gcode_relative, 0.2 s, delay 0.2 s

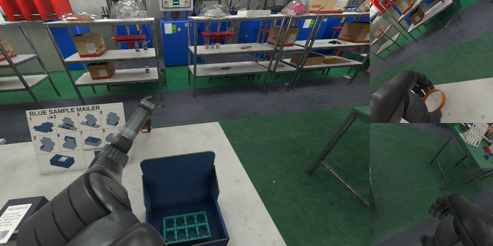R 345 -285 923, -17 -2 -99, 98 9 -17, 46, tips 15 16 124, 21 78 125, 4 78 126, -12 78 122, -27 79 109. L 368 761 848, 0 0 -100, -11 -99 0, 44, tips 15 -19 124, 21 -79 125, 4 -79 125, -12 -76 122, -28 -78 109. Base. Head 48 36. Camera 62 67 1420, 53 60 -60, 74 -67 -2

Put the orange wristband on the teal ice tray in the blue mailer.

T1 G91 G1 X0.0 Y0.0 Z0.0 A0.0 B0.0 C0.0 S46.1
T2 G91 G1 X-7.5 Y-23.0 Z21.0 A0.2 B-0.1 C-7.7 S42.0
T2 M100 (ring) 0.0 1.2 0.0
T2 M100 (little) 0.0 1.6 0.0
